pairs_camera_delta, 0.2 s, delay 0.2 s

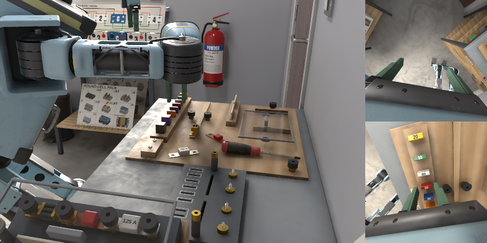R -21 -76 1184, 0 92 38, 98 7 -17, 39. L -209 -403 1490, 0 92 39, 32 37 -87, 110. Base. Camera 1255, 0 -92 -39

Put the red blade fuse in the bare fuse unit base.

R: position x=+1 y=+18 z=+6 rotation rx=+0.0 ry=+0.0 rz=-0.1 | L: position x=+0 y=+0 z=+0
